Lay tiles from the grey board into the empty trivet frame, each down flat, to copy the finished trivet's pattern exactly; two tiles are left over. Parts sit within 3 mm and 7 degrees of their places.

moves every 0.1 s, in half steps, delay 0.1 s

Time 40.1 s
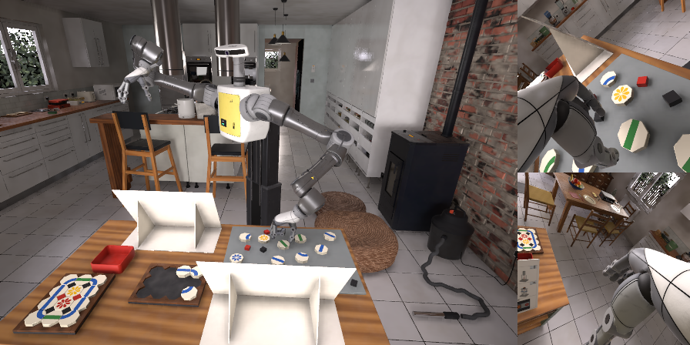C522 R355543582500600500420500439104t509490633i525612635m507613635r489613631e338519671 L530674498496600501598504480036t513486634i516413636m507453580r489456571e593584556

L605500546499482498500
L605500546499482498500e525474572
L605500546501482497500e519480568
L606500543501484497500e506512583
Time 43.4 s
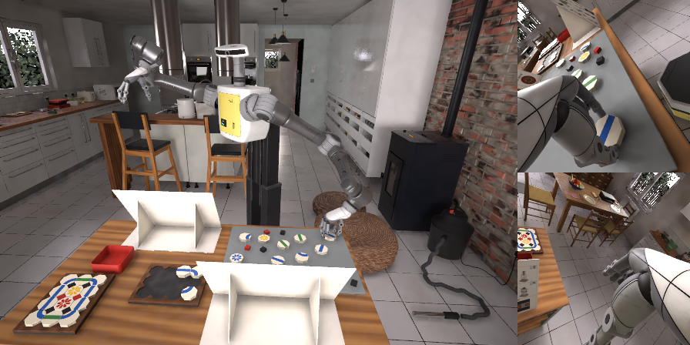C522 R355543582500600500420500439104t509490633i525612635m507613635r489613631e338520671 L582684518498600500599502511031t513482634i516417636m507453580r489456571e591599594

Lt500496499i501509498m500500497r500500497
L499490503t500495499i501510498m500500496
L498470501500498500500t501491499r500500497
L482456493500496500500t500490499m500500497r500500497
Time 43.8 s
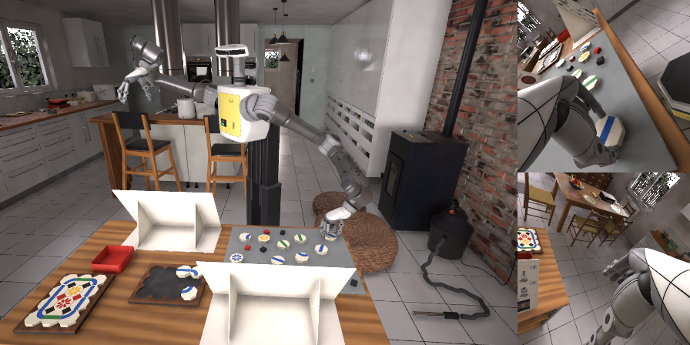C522 R355543582500600500420500439104t509490633i525612635m507613635r489613631e338520671 L581683518498600500599502511031t513483634i516419635m507453577r489456568e591598594

L453454477498494501500t500490499m500500497r500500497
L429464461498492501500t500491499m500500497r500500497
L413478451498488501500t500491499m500500497r500499497
L404490446499488503500
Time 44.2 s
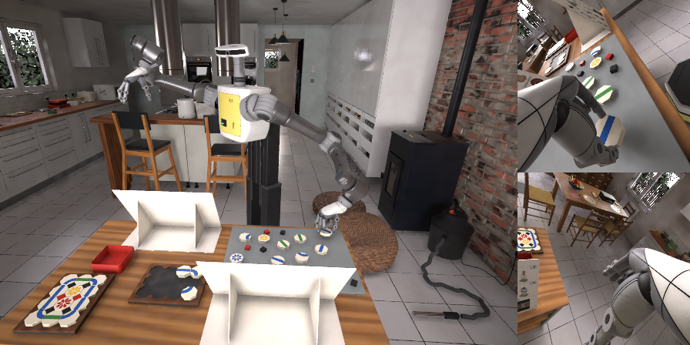C522 R355543582500600500420500439104t509490633i525612635m507613635r489613631e338520671 L570675512498600500599502516031t513483634i516419635m507453573r489456565e591598593

L402496445499488503500t500491499m500500497r500499497
L402498447499488503500
L403496448499488503500t500491499m500500497r500499498
L403496448498486501500
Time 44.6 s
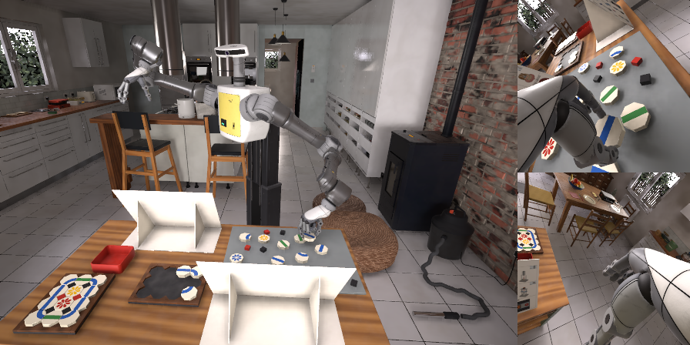C522 R355543582500600500420500439104t509490633i525612635m507613635r489613631e338519671 L549675500497600500597503525031t513483634i516419635m507453570r489455561e588605585

L402496447498486501500t500491499m500499498r500498499
L402496447496488502500
L402498447496488502500e457548451
L402498447498488501500e449552448
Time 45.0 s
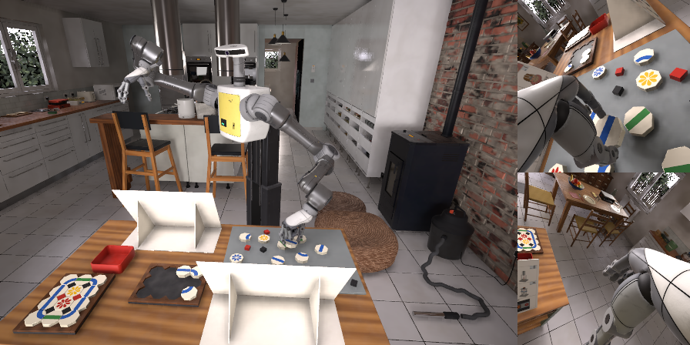C522 R355543582500600500420500439104t509490633i525612635m507613635r489613631e338519671 L528674488497600499594503534031t513483634i516419635m507452568r489453560e580613574

L402498447499488503500
L403498448498488501500
L403496448498488501500
L402496447496486502500e427546447
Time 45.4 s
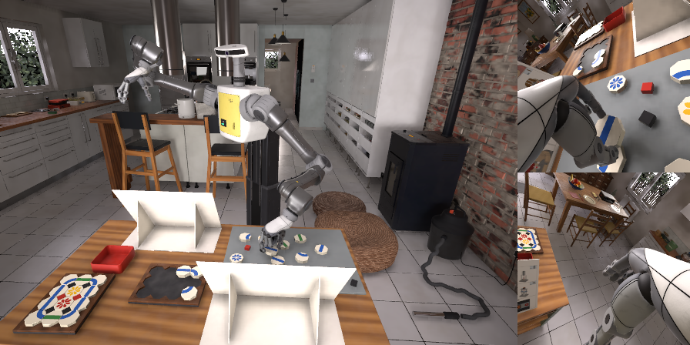C522 R355543582500600500420500439104t509490633i525612635m507613635r489613631e338519671 L507675476496600499590504542031t513483634i516419635m507452568r489453560e568623561

L403498448496486502500e421544449
L403498448498488501500e418538447
L402496447498488501500e414534444
L403498448498488501500e411530447
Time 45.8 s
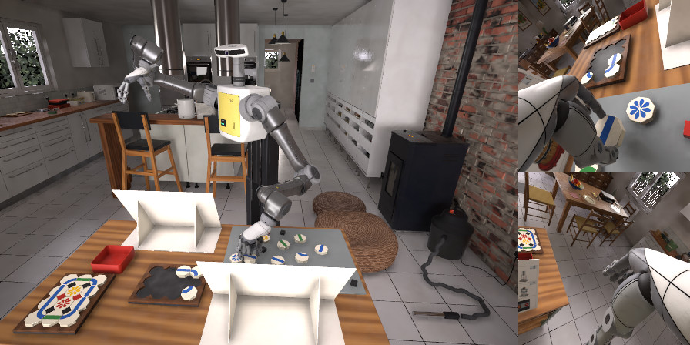C522 R355543582500600500420500439104t509490633i525612635m507613635r489613631e338519671 L485674464495600498586505551031t513483634i516419635m507452568r489453560e551631550

L403498448498488501500e408524449
L403498448496488502500
L403498448496488500500
L403496448497486499500
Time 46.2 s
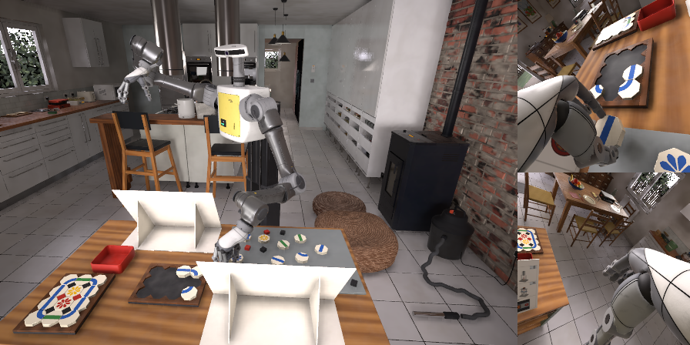C522 R355543582500600500420500439104t509490633i525612635m507613635r489613631e338519671 L464674452494600497581506558031t513483634i516419635m507452568r489453560e532635539

L402496447498486501500
L403500448496488502500
L406502449496488502500
L415504454498488501500
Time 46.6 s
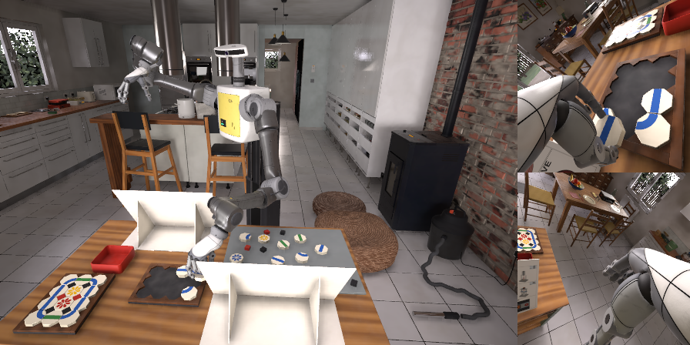C522 R355543582500600500420500439104t509490633i525612635m507613635r489613631e338519671 L443675440494600496575507566031t513483634i516419635m507452568r489453560e510633529

L427508462497490499500
L446512471497494499500
L464518483498496501500t500491499
L482518495t500491499
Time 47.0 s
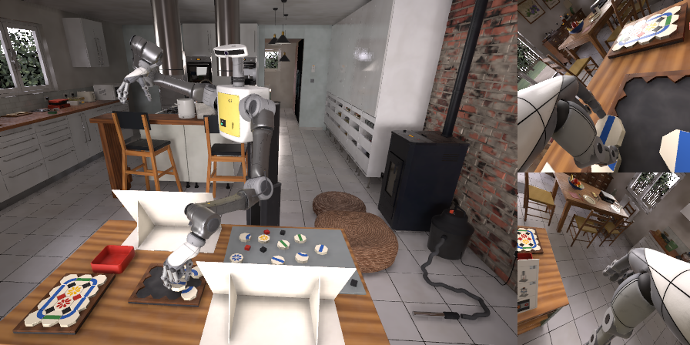C522 R355543582500600500420500439104t509490633i525612635m507613635r489613631e338519671 L428677432494600496571507570031t513483634i516419635m507452568r489453560e496630524

L496508500t500491499
Lt500491499
Lt500491499
Lt500491499
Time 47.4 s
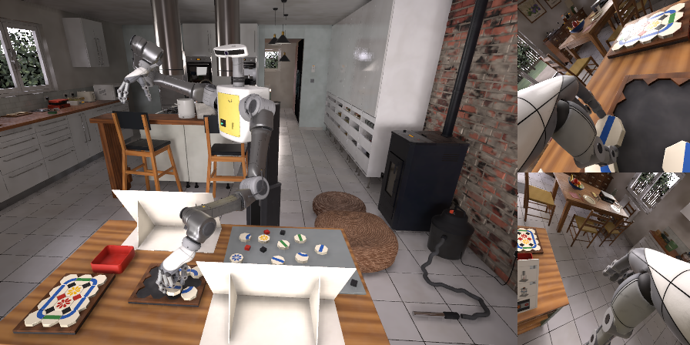C522 R355543582500600500420500439104t509490633i525612635m507613635r489613631e338519671 L427679431494600495570508571031t513483634i516419635m507452568r489453560e495630524

L502502504497498499500t500491499
L502506504t500491499
L500510504499500498500t500491499
L501514502t500491499
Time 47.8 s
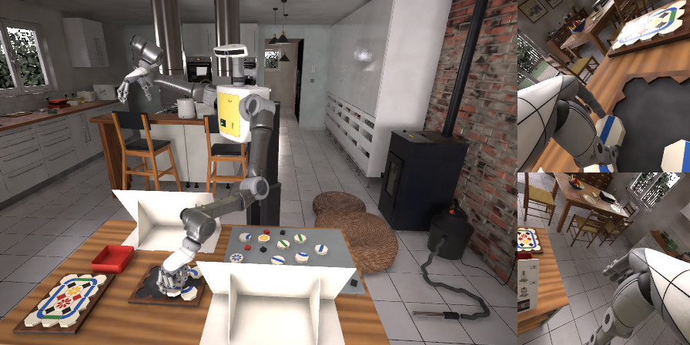C522 R355543582500600500420500439104t509490633i525612635m507613635r489613631e338519671 L427680431495600494570508571031t513483634i516419635m507452568r489453560e495630525

L501516502t500491499
L501512502t500491499
L502506504t500491499
hold
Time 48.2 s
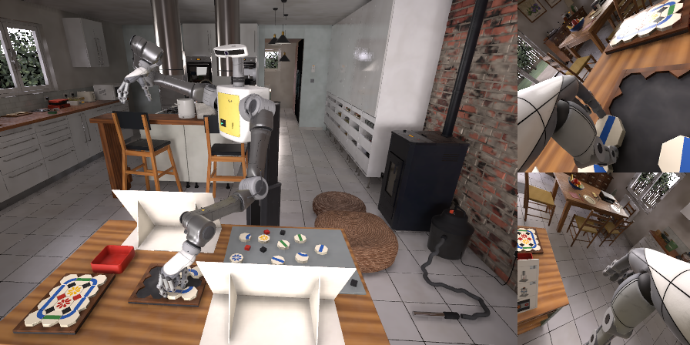C522 R355543582500600500420500439104t509490633i525612635m507613635r489613631e338519671 L427683431495600494570508571031t513483634i516419635m507452568r489453560e494630525

Lt500491499i500507500
Lt500491499
hold
Lt500496499i501504499
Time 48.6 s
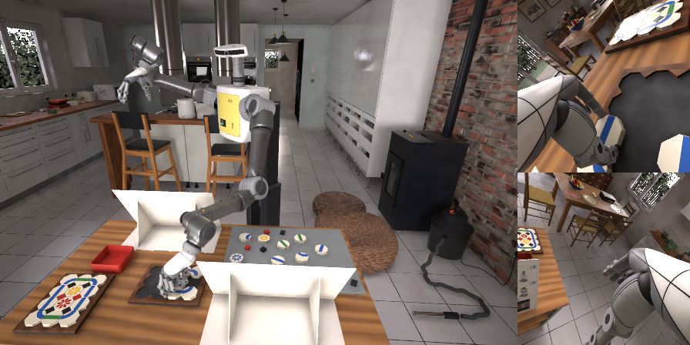C522 R355543582500600500420500439104t509490633i525612635m507613635r489613631e338519671 L427684431495600494570507571032t513483634i516418635m507452568r489453560e494630525

L501498502t500501500i500500499
Li500499500
hold
Lt500501500i500499500
Li500499500
Lt499502500i500498500
Li500497500m500501503r500501503
Lt500501500i500497500m500501506r500501505
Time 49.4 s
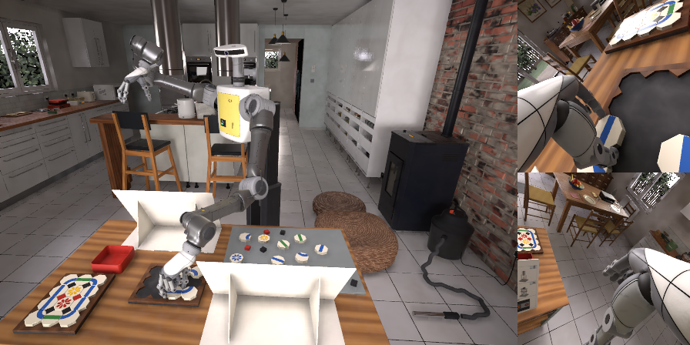C522 R355543582500600500420500439104t509490633i525612635m507613635r489613631e338519671 L427684431495600494570507571036t513485634i516416635m507452568r489453560e494630525

Lm500500506r500501506
Lt500499500m500500507r500501506
L502494504m500500506r500502505
L502482505m500500505r500502504
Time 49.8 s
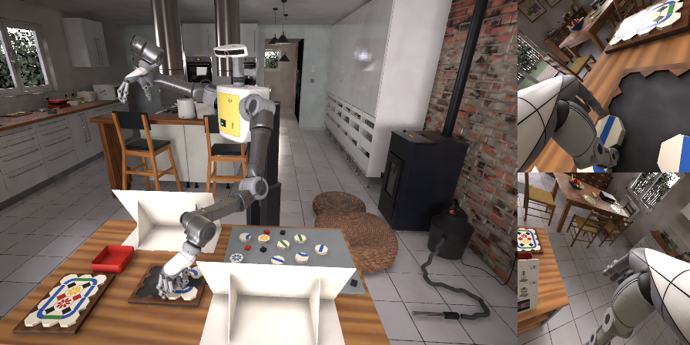C522 R355543582500600500420500439104t509490633i525612635m507613635r489613631e338519671 L427684431495600494570507571036t513486634i516413635m507453576r489455568e494630525

L502468504
L513462510
L532464523
L554472540502498499500e542522532
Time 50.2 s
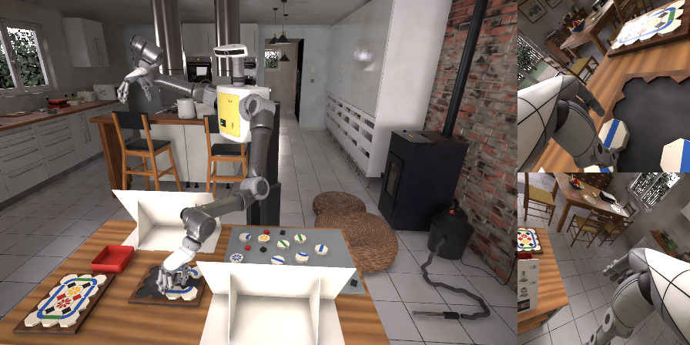C522 R355543582500600500420500439104t509490633i525612635m507613635r489613631e338519671 L429678433495600494570508571036t513485634i516413635m507453580r489456571e499632527

L573482553502496499500
L586492561
L589496564502498499500
L591498563502496499500
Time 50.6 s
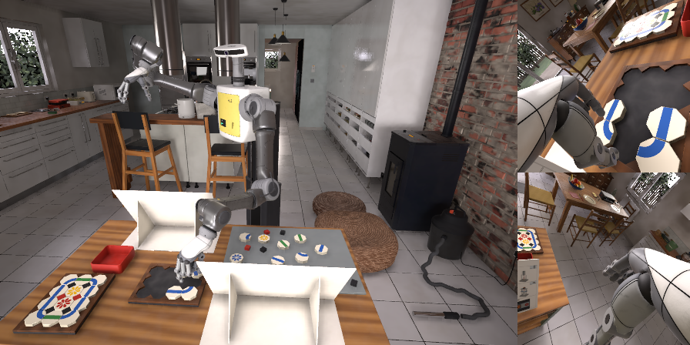C522 R355543582500600500420500439104t509490633i525612635m507613635r489613631e338519671 L444674443496600494568507573036t513485634i516413635m507453580r489456571e514638538

L592500565
L592500565504498498500
L590500566504498498500
L590500566504496498500
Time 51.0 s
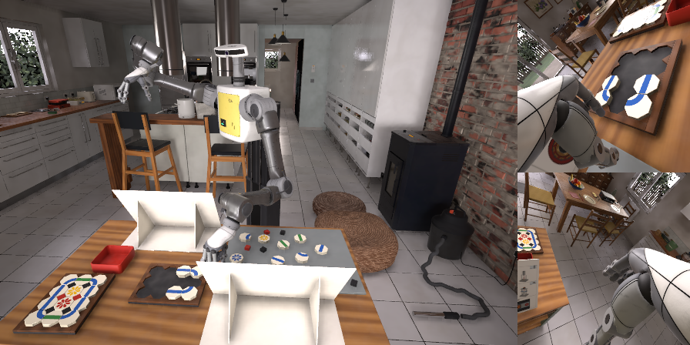C522 R355543582500600500420500439104t509490633i525612635m507613635r489613631e338519671 L464674457497600495567506574036t513485634i516413635m507453580r489456571e531640552

L590502566
L592502565503496501500e564494570
L591500563e560490572
L591500563502498499500
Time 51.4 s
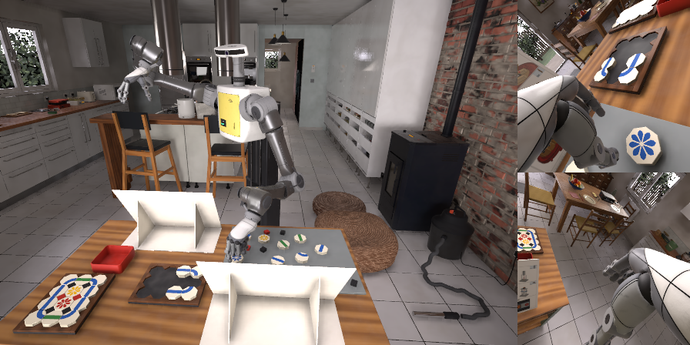C522 R355543582500600500420500439104t509490633i525612635m507613635r489613631e338519671 L483674470497600495564506576036t513485634i516413635m507453580r489456571e546639568

L590500566504496498500
L592498565
L591498563502498499500
L591500563502498499500
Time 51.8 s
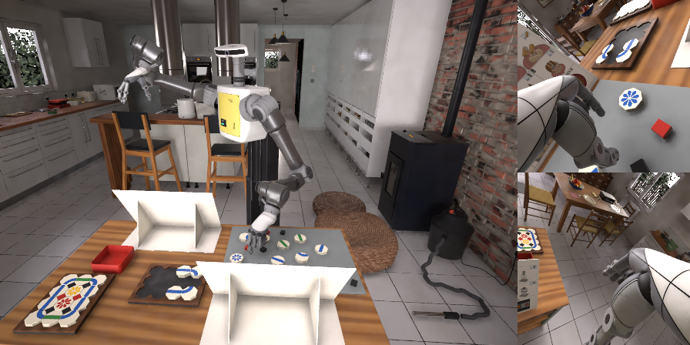C522 R355543582500600500420500439104t509490633i525612635m507613635r489613631e338519671 L503674483498600496563504578036t513485634i516413635m507453580r489456571e560632584

L589500564502496499500e546462576
L589500564502496499500e542460576
L591498563502496499500e541452574
L589500564
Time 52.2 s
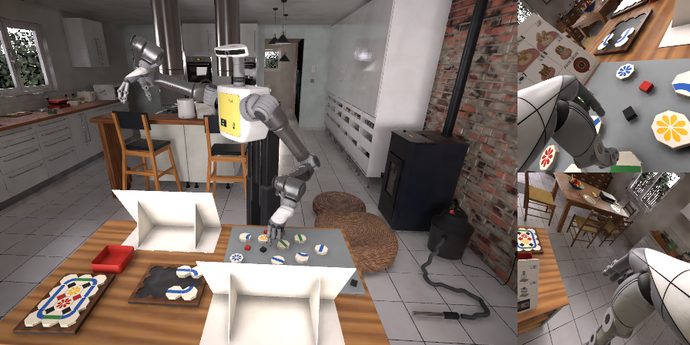C522 R355543582500600500420500439104t509490633i525612635m507613635r489613631e338519671 L522674496498600497561503579036t513485634i516413635m507453580r489456571e570623601

L588502562502498499500
L581508556502496499500
L569510548
L551516537502498499500
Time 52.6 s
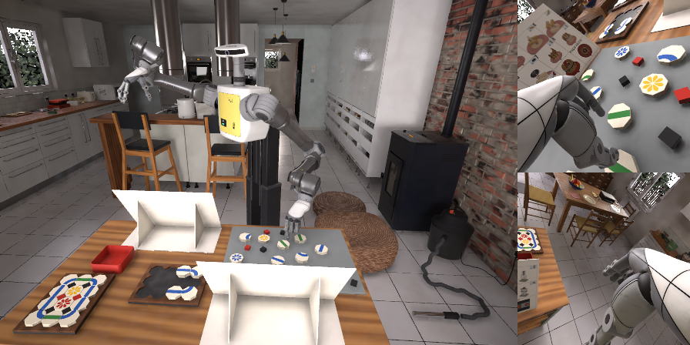C522 R355543582500600500420500439104t509490633i525612635m507613635r489613631e338519671 L540675509499600498559503581036t513485634i516413635m507453580r489456571e577611614

L532520523e502490519
L516518512
L507508506
hold
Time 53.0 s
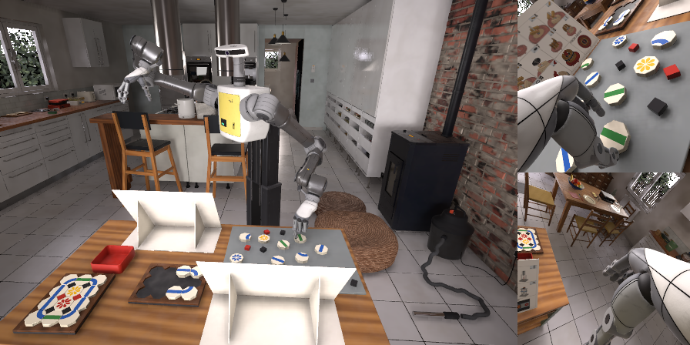C522 R355543582500600500420500439104t509490633i525612635m507613635r489613631e338520671 L546679513499600498559502581036t513485634i516413635m507453580r489456571e578610616

hold
L501512502
L501524502500502500500
L501526502
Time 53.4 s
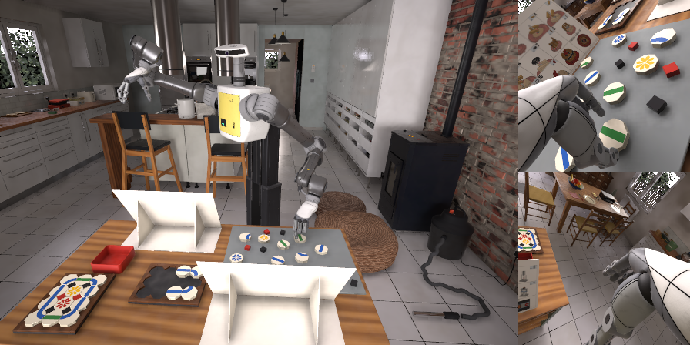C522 R355543582500600500420500439104t509490633i525612635m507613635r489613631e338520671 L546681513499600499559502581036t513485634i516413635m507453580r489456571e577610616

L501518502
L501508502
hold
hold
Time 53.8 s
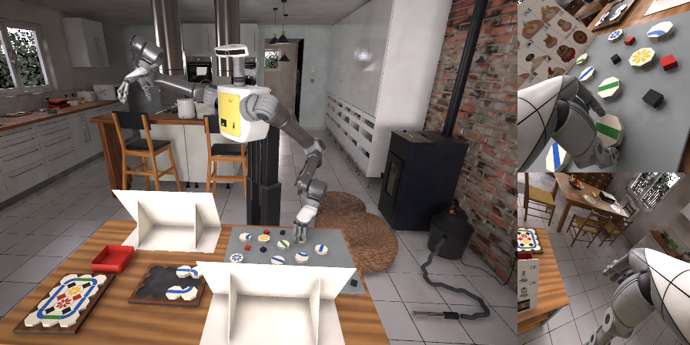C522 R355543582500600500420500439104t509490633i525612635m507613635r489613631e338520671 L546684513499600499559502580036t513485634i516413635m507453580r489456571e577611615

Lt500498500i500504500
Lt501495500i500507500
Lt501492500i500505500
Lt500501500i501501500
Lt500497499i501505499m500500499r500500499
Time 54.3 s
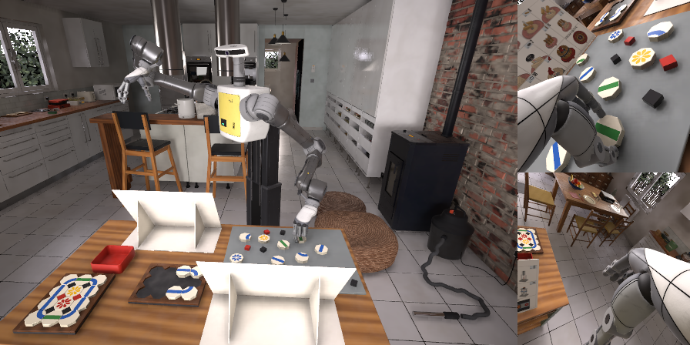C522 R355543582500600500420500439104t509490633i525612635m507613635r489613631e338520671 L546684513499600499559502580031t513482634i516417636m507453580r489456571e577611615

L501500502t500494499i501509499m500500496r500500497
L501490502t500493499
L500472500t500491499i500509499m500500497r500500497
L484458489t500491499m500500497r500500497
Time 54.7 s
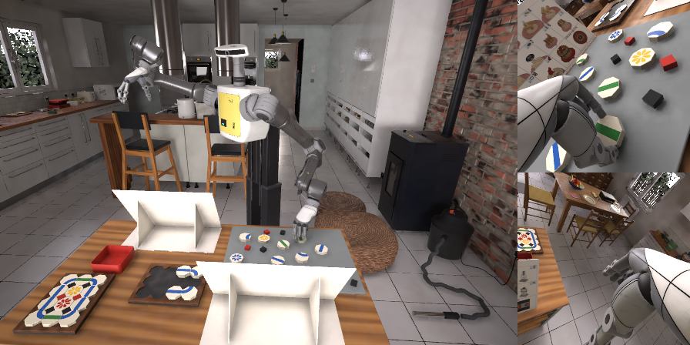C522 R355543582500600500420500439104t509490633i525612635m507613635r489613631e338520671 L546683513499600499559502580031t513483634i517419635m507453576r489456568e577610615

L458454473500502500500t501491499m500500497r500500497
L432464455t501491499m500500497r500500497
L417478445502504499500t500491499m500500497r500499497e472554436
L409488442502504499500
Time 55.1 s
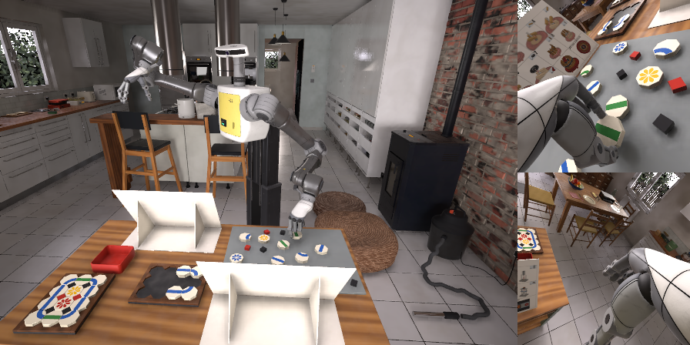C522 R355543582500600500420500439104t509490633i525612635m507613635r489613631e338520671 L536675506499600499560501580031t513483634i516419635m507452572r489456564e574617606

L408494440502504499500t500491499m500500497r500499497
L408498440500504500500
L409498442499504498500
L409496442499504498500t500491499m500499498r499498499e444548417
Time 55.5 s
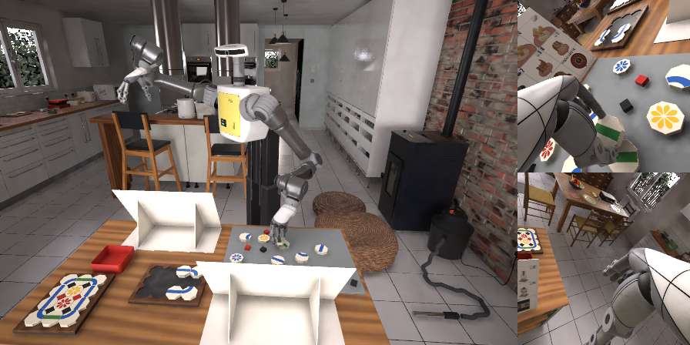C522 R355543582500600500420500439104t509490633i525612635m507613635r489613631e338519671 L515675493500600500563500578031t513483634i516419635m507452569r489455561e566628589

L409496442
L408496440500504500500
L408496440
L409498442500504500500
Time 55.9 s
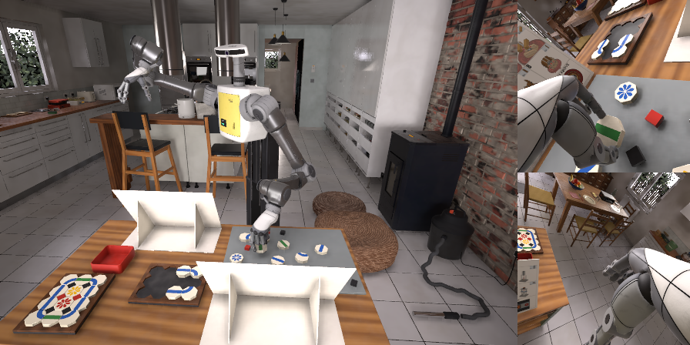C522 R355543582500600500420500439104t509490633i525612635m507613635r489613631e338519671 L496674480501600501565499576031t513483634i516419635m507451567r488453560e553636570

L409496442499504498500t500491499
L410496443t500491499
L409496442500504500500t500491499e419510424
L409496442500504500500t500491499
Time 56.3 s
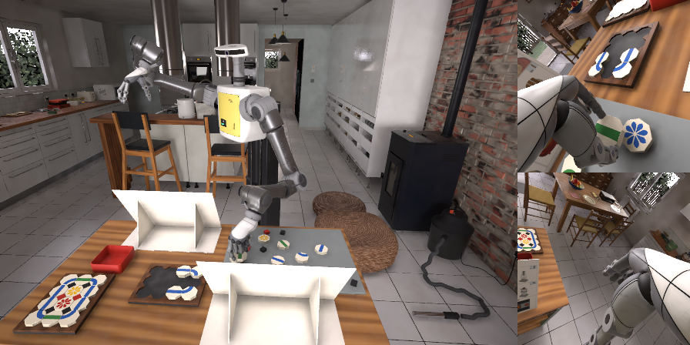C522 R355543582500600500420500439104t509490633i525612635m507613635r489613631e338519671 L476675467502600502567497575031t513483634i516419635m507451567r488453560e537638553

L407496442499504498500t500491499
L409496442t500491499
L412498443500502500500t500491499
L420502448500504500500t500491499
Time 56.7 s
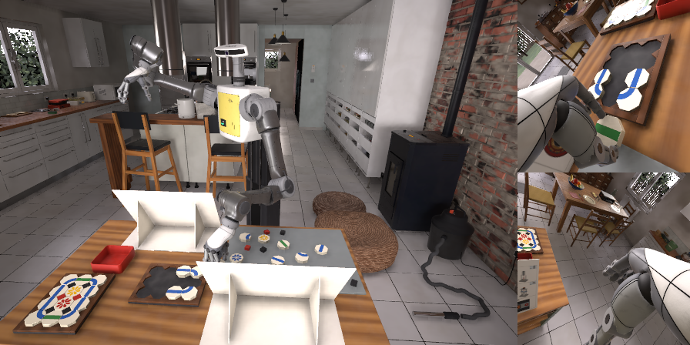C522 R355543582500600500420500439104t509490633i525612635m507613635r489613631e338519671 L456675454503600503569496573031t513483634i516419635m507451567r488453560e520637538

L431506456t500491499
L450512470t500491499
L468516481t500491499
L483514492498502501500t500491499
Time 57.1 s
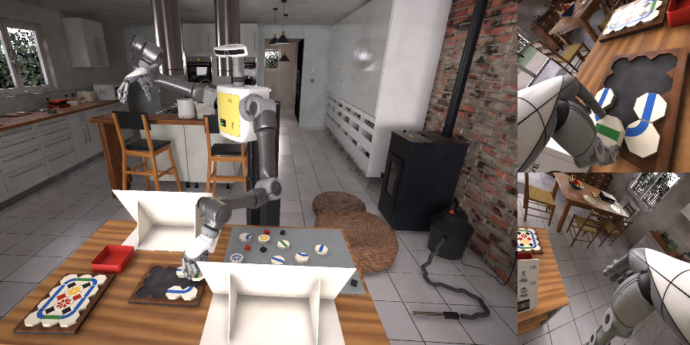C522 R355543582500600500420500439104t509490633i525612635m507613635r489613631e338519671 L442677444504600504570495572031t513483634i516419635m507451567r488453560e509634530

Lt500491499
L501500502498500501500t500491499
Lt500491499
Lt500491499
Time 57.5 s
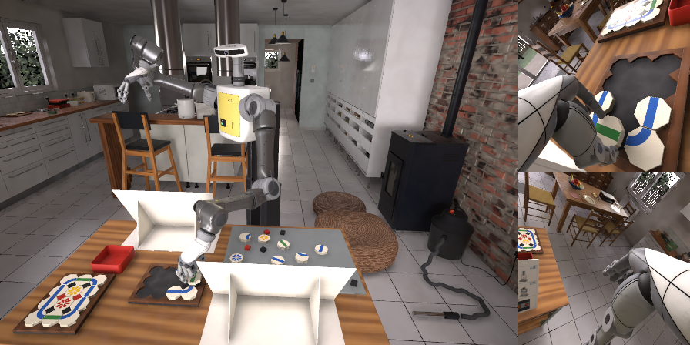C522 R355543582500600500420500439104t509490633i525612635m507613635r489613631e338519671 L441679444503600503570496571031t513483634i516419635m507451567r488453560e508634530

L499498503t500491499
L497500503499500498500t500491499
L497502503t500491499
L499504503t500491499
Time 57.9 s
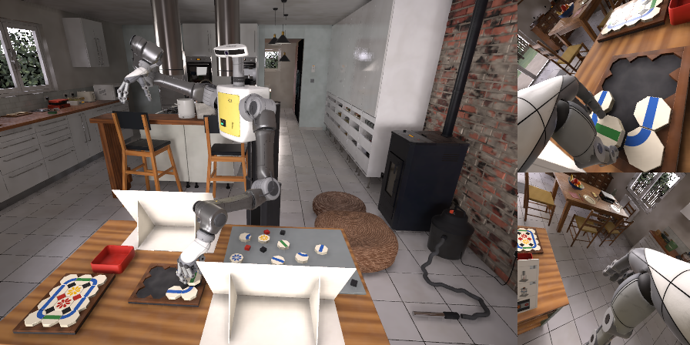C522 R355543582500600500420500439104t509490633i525612635m507613635r489613631e338519671 L440680444504600503570495571031t513483634i516419635m507451567r488453560e507634530

L501508502t500491499
L501512502t500491499
L502512504t500491499
L502510504t500491499
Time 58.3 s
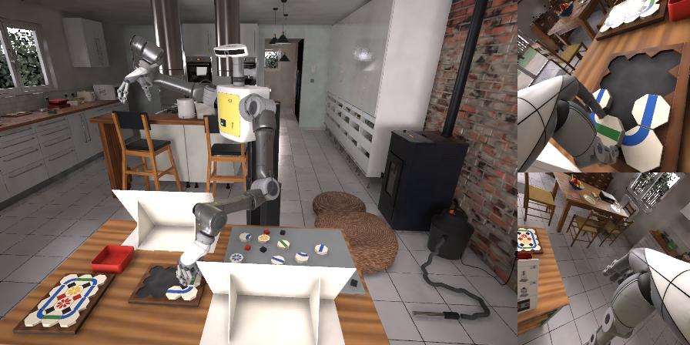C522 R355543582500600500420500439104t509490633i525612635m507613635r489613631e338519671 L440682444504600503570495571031t513483634i516419635m507451567r488453560e507634531

L501506502t500491499
Lt500491499
Lt500491499
Lt500491499
Lt500491499
Lt500495500i501504500
L502498504t500499500i500500501
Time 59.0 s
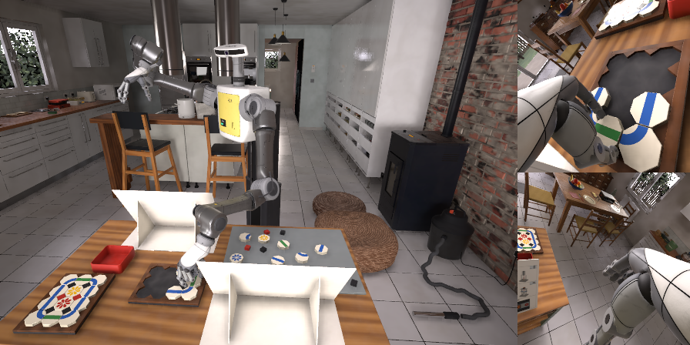C522 R355543582500600500420500439104t509490633i525612635m507613635r489613631e338519671 L440683444504600503570495571031t513483634i516419635m507451567r488453560e507634531

Lt500501500i500499500
hold
Lt500501500i500499499
L501498502t500502500
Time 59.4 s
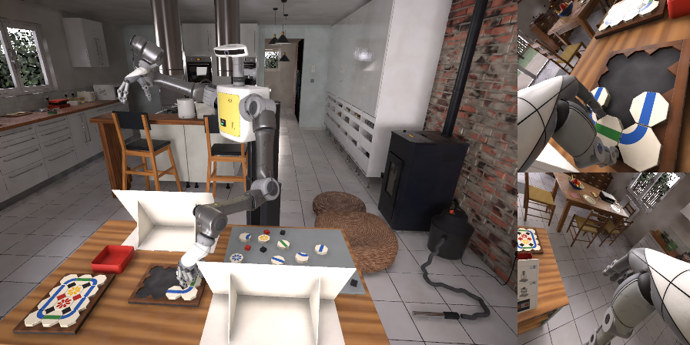C522 R355543582500600500420500439104t509490633i525612635m507613635r489613631e338519671 L440684444504600503570495571035t513485634i516417635m507451567r488453560e507634531

Lt500503500i500497500
Lm500500501r500501501
Lt500501500i500497500m500501506r500502505
Lt500499500r501503507
L501496502m500500506r501502507
L502492504m500500506r500501506
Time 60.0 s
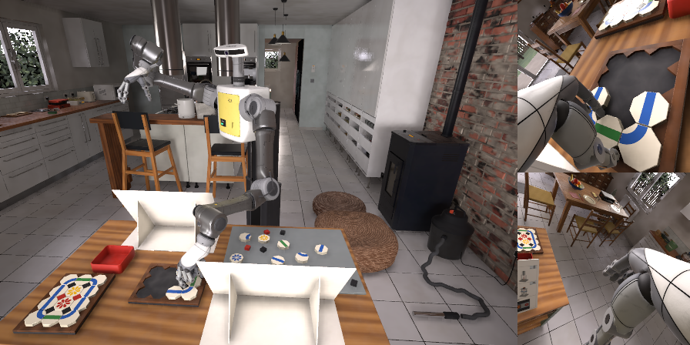C522 R355543582500600500420500439104t509490633i525612635m507613635r489613631e338519671 L440684444504600503570495571037t513486634i516413635m507453573r489456566e507634531

L502482504m500500506r500500504
L502470504m500501504
L514462507500498500500
L535464515500496500500m500500501
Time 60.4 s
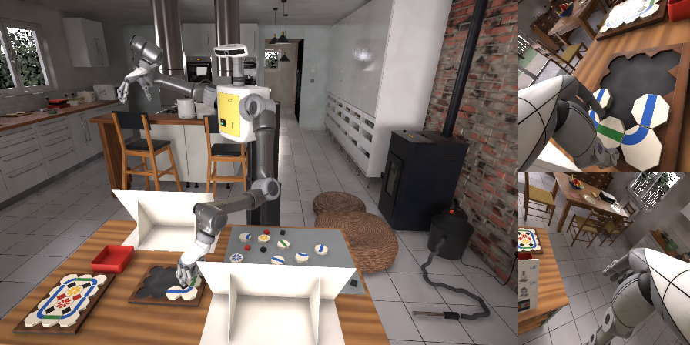C522 R355543582500600500420500439104t509490633i525612635m507613635r489613631e338519671 L441679444504600502570495571036t513486634i516413635m507453580r489456571e509634531

L561474524498492501500
L583484531498490501500
L597490536500488500500
L602494538501488502500
